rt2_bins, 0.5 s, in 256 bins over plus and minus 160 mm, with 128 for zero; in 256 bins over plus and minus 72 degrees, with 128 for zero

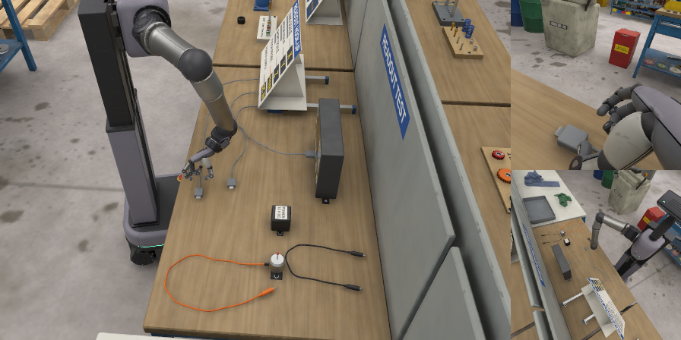R 165 -462 43, -8 -63 -77, -99 13 0, 23, tips 13 15 90, 14 65 91, 5 36 62, -8 34 56. Base. Camera 189 -1521 1135, 11 70 -71, 99 -15 0

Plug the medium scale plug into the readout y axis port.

0 127 119 103 128 128 128 181 128 128 128 128 128 128 128 128 128 128 128 128 128 128 128
